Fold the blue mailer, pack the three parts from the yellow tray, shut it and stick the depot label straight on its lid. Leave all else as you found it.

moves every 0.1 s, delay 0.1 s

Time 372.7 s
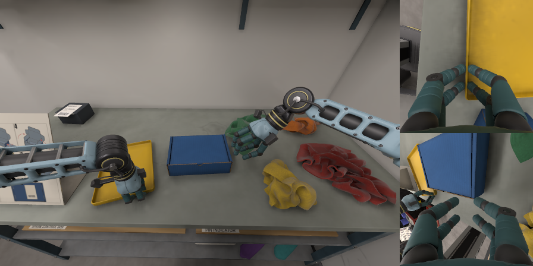C541 R537593340443582497582557505024t519480631i519521631m481520631r481480631e614552280 L449621316497600508470492595000t518509631i519492632m481491631r481508632e387548274

Lt500501500i500500499m500504500r500500499
Lt500496498i500508496m500505498r500492496
Lt500489495i500517492m500513493r500482492
Lt500484492i500524487m500520488r500475486
Lt500484492i500524486m500521487r500475486
Lm500521488
L499499504502500500500
L498499510503500501500
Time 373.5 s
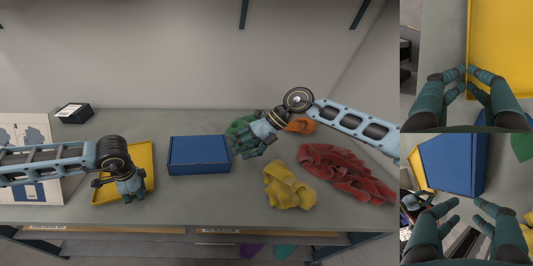C541 R537593340443582497582557505024t519480631i519521631m481520631r481480631e614552280 L449621316497600508470492595000t518507630i519494631m481493630r481506631e387548274

L496499520504500501500
L495499529504500501500
L493499538505500501500
L491499545505500502500
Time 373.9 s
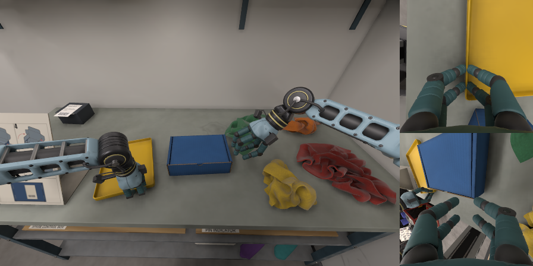C541 R537593340443582497582557505024t519480631i519521631m481520631r481480631e614552280 L448621324496599512470488595000t518507630i519494631m481493630r481506631e389548276

L488499549505500502500e512498515
L486499551505501502500e514497516
L484499550505501501500
L482499550505500501500
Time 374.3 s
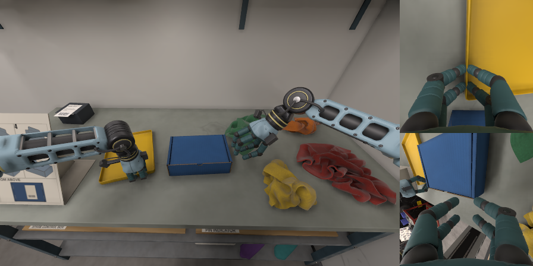C541 R537593340443582497582557505024t519480631i519521631m481520631r481480631e614552280 L444621340495599516470483594000t518507630i519494631m481493630r481506631e393547281

L480499549505500501500
L478499548506500502500
L475499547506500502500
L473499545506500502500
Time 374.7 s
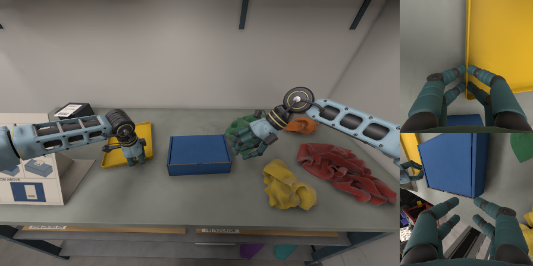C541 R537593340443582497582557505024t519480631i519521631m481520631r481480631e614552280 L437621357494598520471479593000t518507630i519494631m481493630r481506631e397548286

L469499543
L466499541
L462499538
L460499534
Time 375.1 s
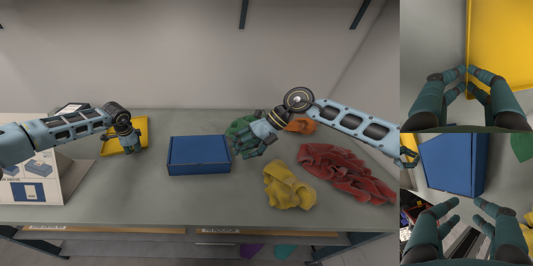C541 R537593339443582497582557505024t519480631i519521631m481520631r481480631e614552280 L427621371493597524471475592000t518507631i519494631m481493630r481506631e402551290

L461499528
L464499522
L471499514i500523488m500521488
L478499509
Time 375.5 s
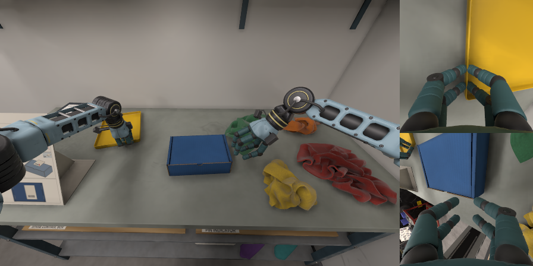C541 R537593339443582497582557505024t519480631i519521631m481520631r481480631e614552279 L415621381493597524471475592000t518508631i519494631m481493630r481506631e407554293

L487499504
hold
hold
hold
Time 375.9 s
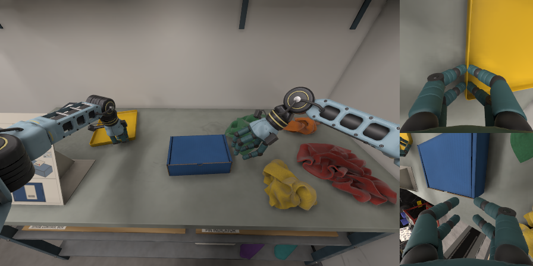C541 R537593339443582497582557505024t519480631i519521631m481520631r481480631e614552279 L410621383493597524471475592000t518508631i519494631m481493630r481506631e408555294

hold
hold
hold
L500498498
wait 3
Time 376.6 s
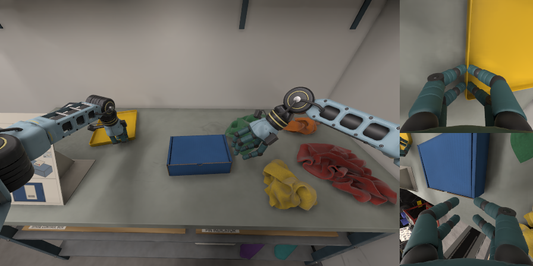C541 R537593339443582497582557505024t519480631i519521631m481520631r481480631e614552279 L410621383492597524471474592000t518508631i519494631m481493630r481507631e408554293

L501498499t500492497i500512495m500511495r500487494
L501497499t500501500i500501500m500499500r500499500
L501494499t500502500i500498500m500498500r500502500
L500489498t500504500i500496500m500496500r500504500
L500481498t500510499i500488499m500490500r500511499
L500473497501500501500t500520499i500477498m500479500r500522498
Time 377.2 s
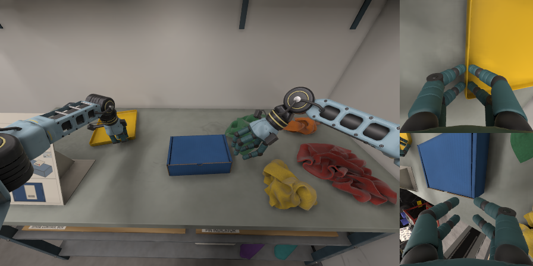C541 R537593339443582497582557505024t519480631i519521631m481520631r481480631e614552279 L410619383492597525471474592004t518511631i519491632m481490630r481510632e407553293

L503469490509500503500t500516500i500481499m500483500r500518499
L507469481518500506500i500488500m500488500e460477467
L512473468525500507500
L519479453526500507500
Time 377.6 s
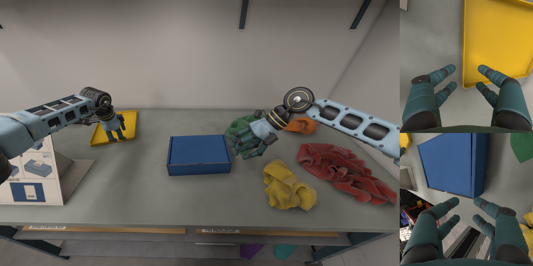C541 R537593339443582496582557505024t519480631i519521631m481520631r481480631e614552279 L411609380487592536472462588041t518529631i519472631m481472631r481528631e396546284

L524486446524501506500
L524492450519501505500
L520496460513501503500
L514499471508500502500
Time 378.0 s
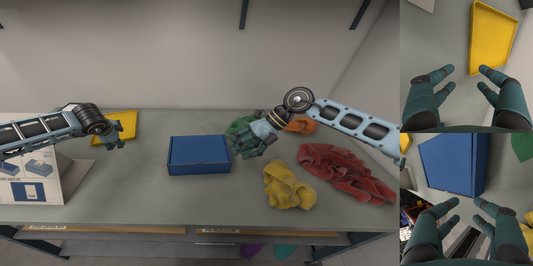C541 R537593340443582497582557505024t519480631i519521631m481520631r481480631e614552280 L418604365481578559477438575042t518529631i519471631m481471631r481529631e385547270

L509500480505500501500
hold
hold
hold
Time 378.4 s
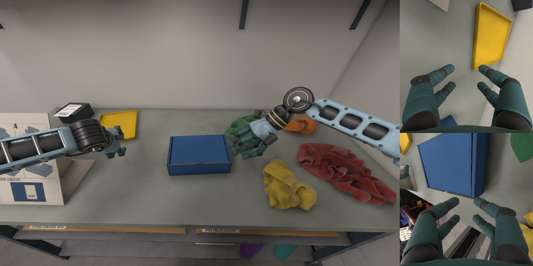C541 R537593340443582497582557505024t519480631i519521631m481520631r481480631e614552280 L421604359480574564478433571042t518529631i519471631m481471631r481529631e383548266

hold
hold
R500498499e499497501 L500497499
R500494499e499492501 L500494499e501493501
R500489499e499488501 L500489499e501488501
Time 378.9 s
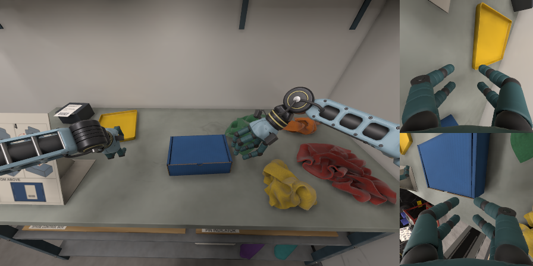C541 R537593340443582497582557505024t519480631i519521631m481520631r481480631e614552280 L421604359480575564478433571042t518529631i519471631m481471631r481529631e383547266

R500484499e499484501 L500484499e500483501
R500479499e499480501 L500479499e501479502
R500475499e499476501 L500475499e501475502
R500471499e499474501 L500471499e500473501
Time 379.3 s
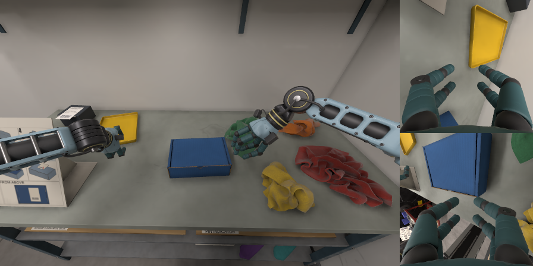C541 R537593340443582497582557505024t519480631i519521631m481520631r481480631e614551280 L421604359480575564478433571042t518529631i519471631m481471631r481529631e383547266

R500467499e499472501 L500467499e500472501
R500467498e499470501 L500466498e500471501
R500468498e499470501 L500467498e501470501
R501471499e499472501 L500471499e501472501
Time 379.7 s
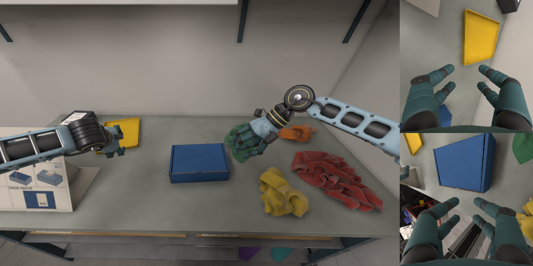C541 R537592340443582497582557505024t519480631i519521631m481520631r481480631e614551280 L421602358480575564478433571042t518529631i519471631m481471631r481529631e383547266

R501476499e499476501 L500476499e501476502
R500476499e499476501 L501476499e501476502
R500476499e499476501 L500476499e501476502
R500475499e499476501 L500475499e501475502
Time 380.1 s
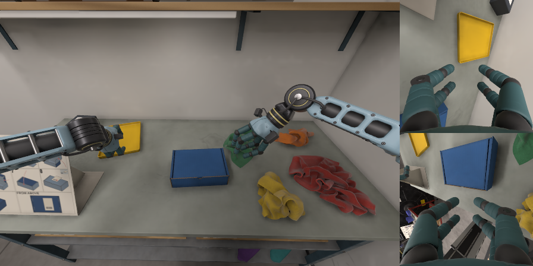C541 R537591340443582497582557505024t519480631i519521631m481520631r481480631e614551280 L421602358480575564478433571042t518529631i519471631m481471631r481529631e383547266

R500473499e499475501 L500473499e501474502
R500473499e499474501 L500473499e501473502
R500472499e499473501 L501471499e501472502
R500473499e499473501 L501472499e501472502
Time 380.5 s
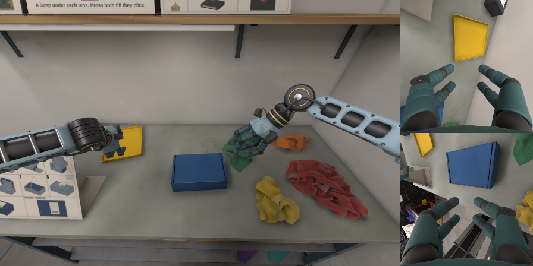C541 R537591340443582497582557505024t519480631i519521631m481520631r481480631e614551280 L421602359480575564478433571042t518529631i519471631m481471631r481529631e383547266

R501471498e499472501 L500471499e501473502
R501472498e499472501 L500472499e501472502
R501471498e499472501 L500471498e501471501
R500474499e499475502 L500474498e501474501
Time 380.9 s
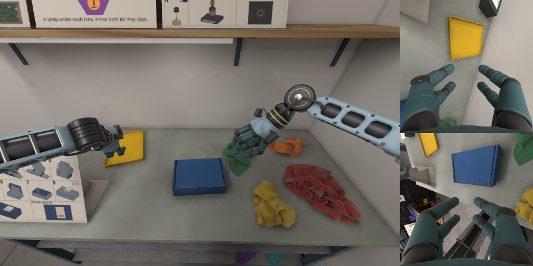C541 R537591339443582497582557505024t519480631i519521631m481520631r481480631e614551280 L421602359480575564478433571042t518529631i519471631m481471631r481529631e383547266

R500475499e499476502 L500475499e501476501
R500477499e499478502 L500478499e501478502
R500476499e499476501 L500476499e501475502
R500474499e499475501 L500474499e501474502
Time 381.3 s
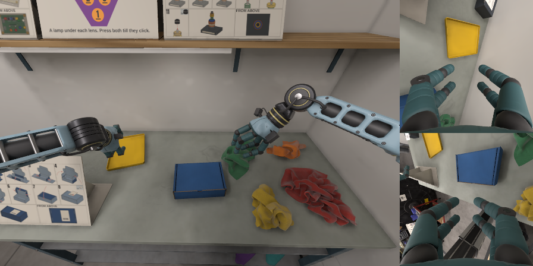C541 R537591340443582497582557505024t519480631i519521631m481520631r481480631e614551280 L421602358480575564478433571042t518529631i519471631m481471631r481529631e383547266

R500473499e499473501 L500472499e501474502
R500473498e499473501 L501472498e501473502
R500472498e499473501 L501472498e501472502
R500472498e499473501 L500472498e501472502
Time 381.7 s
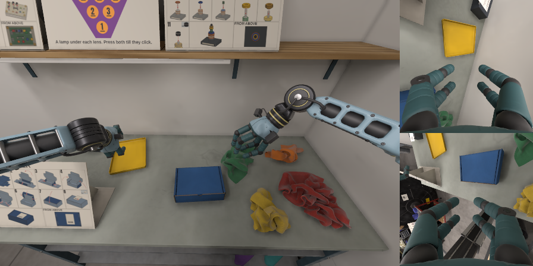C541 R537592339443582497582557505024t519480631i519521631m481520631r481480631e614551280 L421603358480575564478433571042t518529631i519471631m481471631r481529631e383547266

R501470499e499471501 L500470499e501471502
R501470499e499470501 L500470499e501470502
R501470499e499470501 L500470499e501470502
R500473499e499471501 L500473499e501470502
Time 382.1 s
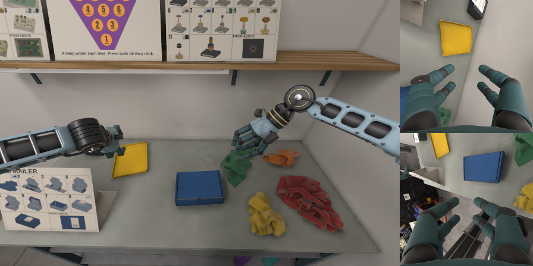C541 R537592340443582497582557505024t519480631i519521631m481520631r481480631e614551279 L421603358480575564478433571042t518529631i519471631m481471631r481529631e383547266

R500476499e499473502 L500476499e501472503
R500481498e499478502 L500481499e502476503
R500486498e499485501 L501486499e500484501
Re499492501 L501491499e501491502
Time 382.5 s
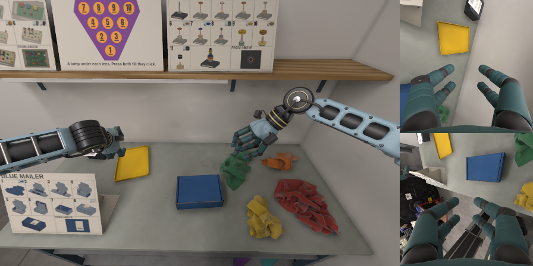C541 R537593339443582496582557505024t519480631i519521631m481520631r481480631e614552280 L421604359480575564478433571042t518529631i519471631m481471631r481529631e383547266

R500495499
hold
hold
hold
B499502499
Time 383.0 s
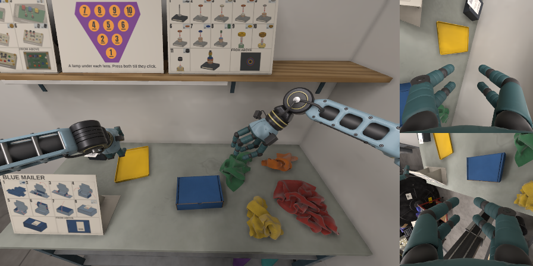C541 R537593339443582497582557505024t519480631i519521631m481520631r481480631e614552279 L421604359480575564478433571042t518529631i519471631m481471631r481529631e383547266

B497506496
B495512491
L498499497 B493519486
B491526481
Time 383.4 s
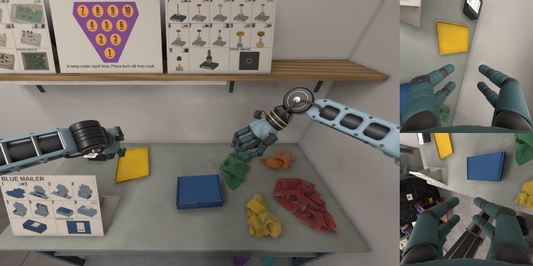C541 R536593339442582497582558505024t519480631i519521631m481520631r481480631e613552279 L420604358480574564478433571042t518529631i519471631m481471631r481529631e381547266

B488532477
B486537473
B485542470
B483547466
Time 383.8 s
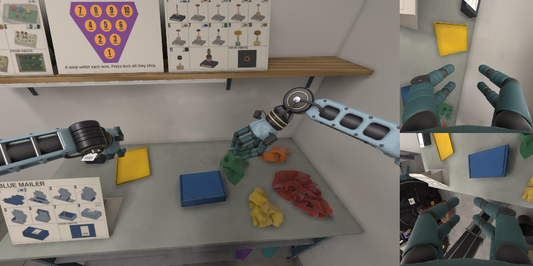C541 R536593339443582497582557505024t519480631i519521631m481520631r481480631e614552279 L421604358480574564478433571042t518529631i519471631m481471631r481529631e382547266

B482552462
B480556459
B479559457
B478562455
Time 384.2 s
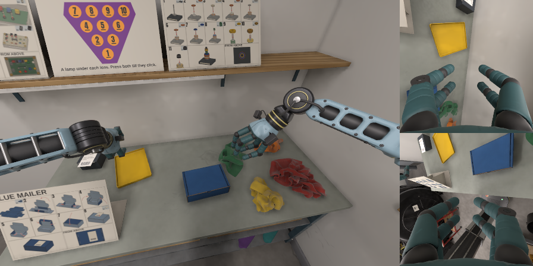C541 R536593339443582497582557505024t519480631i519521631m481520631r481480631e613552279 L421604358480575564478433571042t518529631i519471631m481471631r481529631e382547266

B478565454
B477567452
B477567451
B477568450
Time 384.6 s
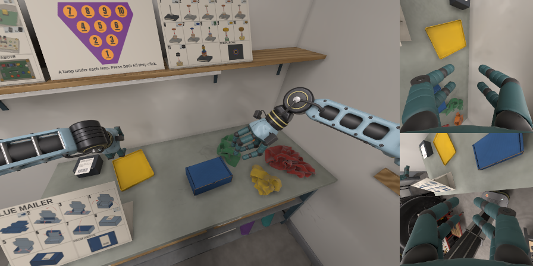C541 R537593340443582497582557505024t519480631i519521631m481520631r481480631e614552280 L421604359480575564478433571042t518529631i519471631m481471631r481529631e383547267

B477568451
B477568452
B477566453
B478564454
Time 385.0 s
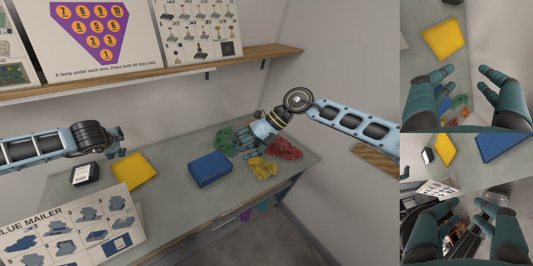C541 R537593340443582497582557505024t519480631i519521631m481520631r481480631e614552280 L421604359480575564478433571042t518529631i519471631m481471631r481529631e383547267

B479561455
B480558458
B480554460
B482550464
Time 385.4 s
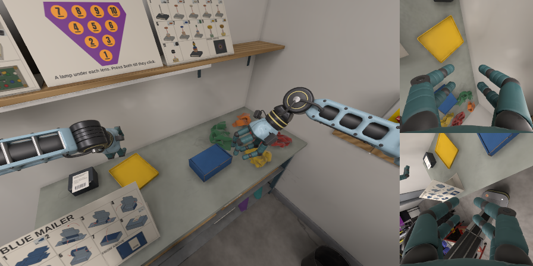C541 R537593340443582497582557505024t519480631i519521631m481520631r481480631e614552280 L421604359480575564478433571042t518529631i519471631m481471631r481529631e383547267

B484545467
B485540471
B487535474
B489530478
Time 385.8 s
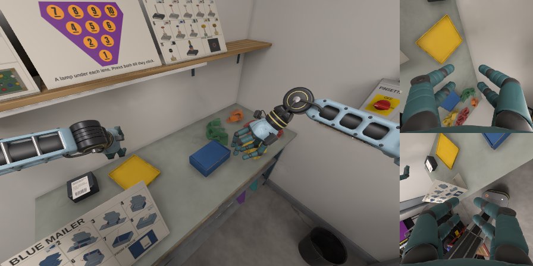C541 R537593340443582497582557505024t519480631i519521631m481520631r481480631e615552280 L421604359480575564478433571042t518529631i519471631m481471631r481529631e384547267

B492523483
B494517488
B496510493
hold
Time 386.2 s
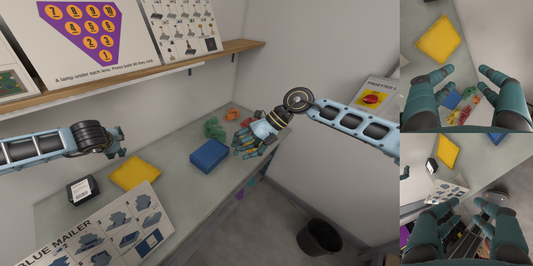C541 R537593340443582497582557505024t519480631i519521631m481520631r481480631e615552280 L421604359480575564478433571042t518529631i519471631m481471631r481529631e384547267

hold
hold
hold
hold
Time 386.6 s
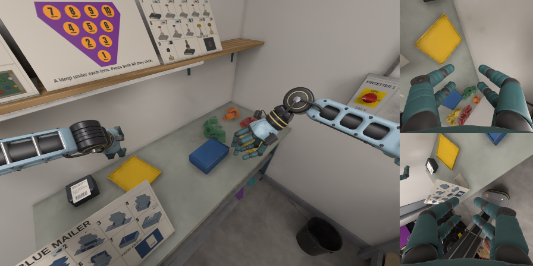C541 R536593339443582497582557505024t519480631i519521631m481520631r481480631e613552279 L421604358480575564478433571042t518529631i519471631m481471631r481529631e382547266

hold
hold
hold
hold
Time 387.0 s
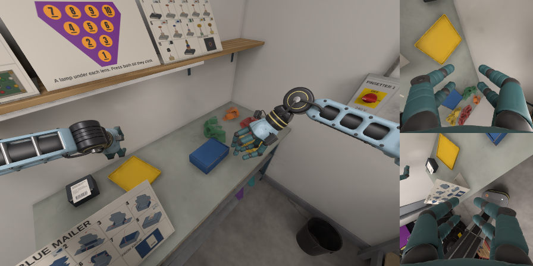C541 R537593339443582497582557505024t519480631i519521631m481520631r481480631e614552280 L421604358480575564478433571042t518529631i519471631m481471631r481529631e383547266

hold
L501500498
L503503497498502499500
L509509495495506497500
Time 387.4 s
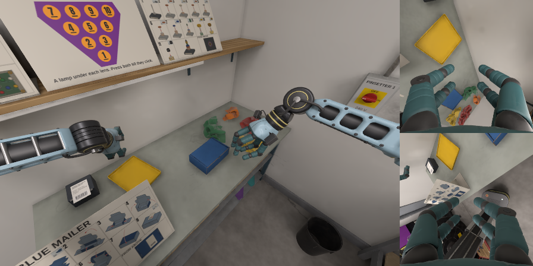C541 R537593339443582497582557505024t519480631i519521631m481520631r481480631e614552279 L421605358480575563478434571042t518529631i519471631m481471631r481529631e383547266

L517516493491511494500
L526523489488515491500
L535526487486520487500
L543526485487523482500e502502504
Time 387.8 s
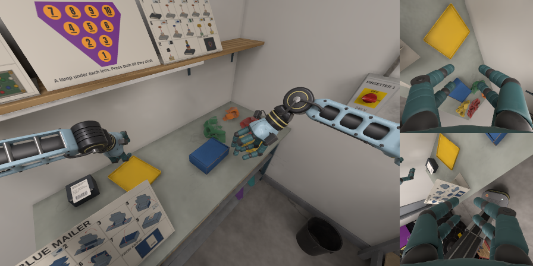C541 R537593339443582497582557505024t519480631i519521631m481520631r481480631e614552280 L429612355496583555484445582042t518529631i519471631m481471631r481529631e383548267

L549521486489526477500e503504506
L553513490494526472500e503505506
L553503497500523469500e503505506
L547494508508517467500e503507506
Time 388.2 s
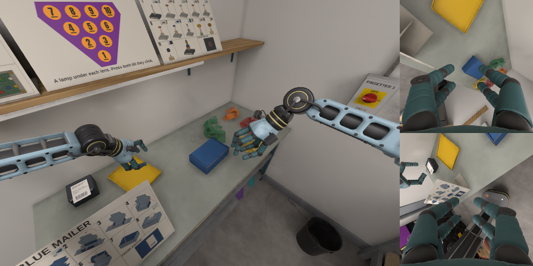C541 R537593339443582497582557505024t519480631i519521631m481520631r481480631e614552279 L447618352535583543495456590042t518529631i519471631m481471631r481529631e384550269

L535485521515509468500e504508507
L519479535521500471500e504508506
L497480546525489477500e504509506
L474486554526479485500
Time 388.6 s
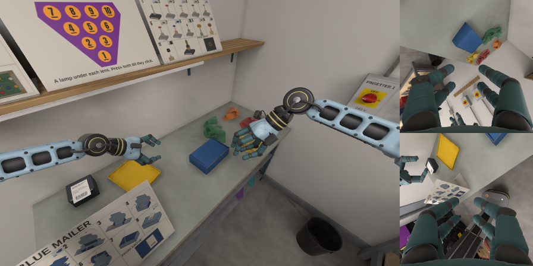C541 R537593339443582497582557505024t519480631i519521631m481520631r481480631e614552279 L456612362561557554483442580042t518529631i519471631m481471631r481529631e385552271

L450496555523470495500e504508507
L431510549517465505500e505506507
L416523538509461513500e505508507
L408537523500461520500e504509506
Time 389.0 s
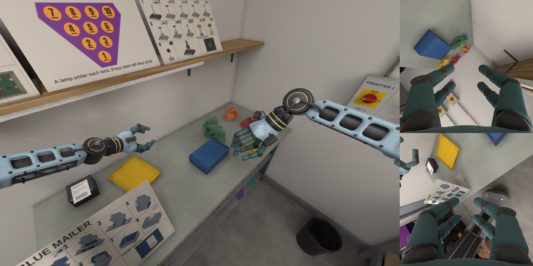C541 R537593339443582497582557505024t519480631i519521631m481520631r481480631e614552279 L436613380537541583459427555042t518529631i519471631m481471631r481529631e386555272

L407547505491463524500e504511506
L413551489484467525500e504510506
L424551476479472523500e504507505
L436548468476477520500e504505505
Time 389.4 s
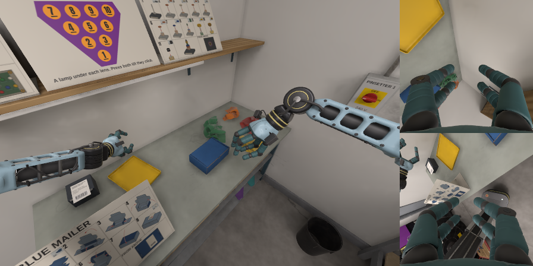C541 R537593339443582497582557505024t519480631i519521631m481520631r481480631e614551279 L406628380492556582459423549042t518529631i519471631m481471631r481529631e387557273

L450541465476482517500e504505505
L463534466478487513500e504506506
L475525472482491509500e504504506
L484516480487494506500e503501503
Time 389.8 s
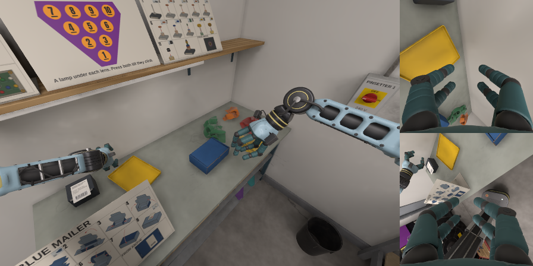C541 R537593339443582497582557505024t519480631i519521631m481520631r481480631e614552279 L391641369469571563462430560042t518529631i519471631m481471631r481529631e387559274

L492508488
hold
hold
hold
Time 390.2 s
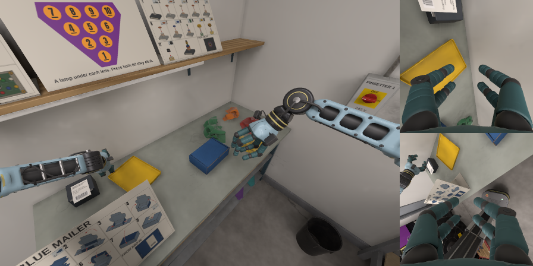C541 R537594339443582497582557505024t519480631i519521631m481520631r481480631e614552279 L389644366465574558462433564042t518529631i519471631m481471631r481529631e387560274

hold
L484505485500499500500
L468512471500498500500
L454518460500496500500
L451521456500496500500
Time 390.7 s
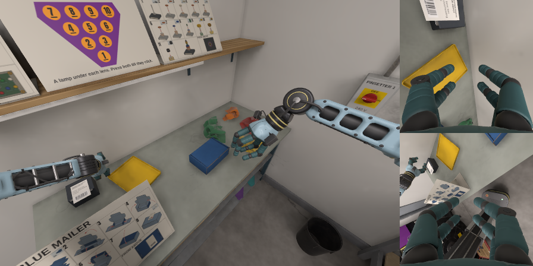C541 R537594339443582496582557505024t519480631i519521631m481520631r481480631e614552279 L381647359464574557461433563042t518529631i519471631m481471631r481529631e384560268

L450523456500495500500e486509468
L451526457500495500500e489509472
L453530459500494500500e493511480
L457533462500494500500e497510489
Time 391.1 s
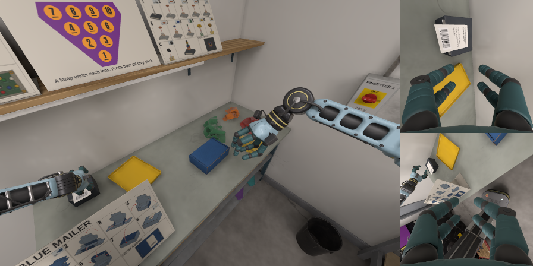C541 R537593340443582497582557505024t519480631i519521631m481520631r481480631e614552280 L365655345461574555457433561042t518529631i519471631m481471631r481529631e380563259

L466534469500494500500e501513499
L476532477500494500500e505512507
L486527486500495500500e507512511
L494521492500496500500e507512511
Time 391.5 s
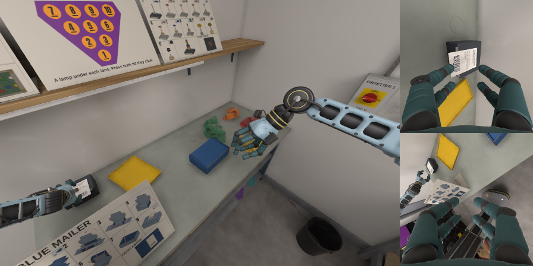C541 R537593340443582497582557505024t519480631i519521631m481520631r481480631e614552280 L355666337458574552453433558042t518529631i519471631m481471631r481529631e381567259

L499513496500497500500
hold
hold
hold
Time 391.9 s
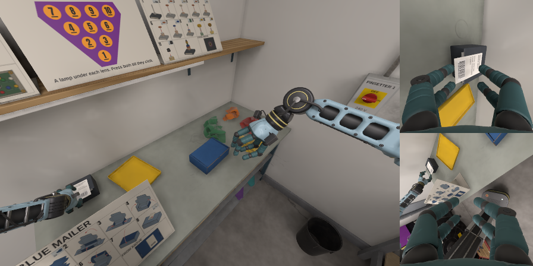C541 R537593340443582497582557505024t519480631i519521631m481520631r481480631e614552279 L354670336457574551451433556042t518529631i519471631m481471631r481529631e382569260

L505512504502500502500
L509525509504501504500
L506532513
L499530514
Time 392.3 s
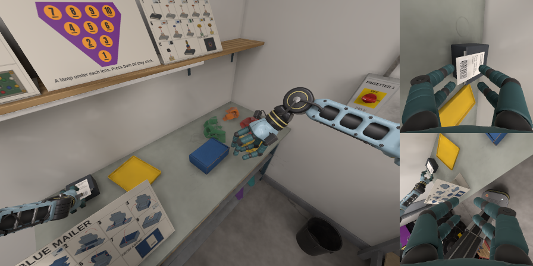C541 R537593340443582497582557505024t519480631i519521631m481520631r481480631e614552280 L355676339455572553454430555042t518529631i519471631m481471631r481529631e385575265

L494524512
L493516509
L495509506
L497505503
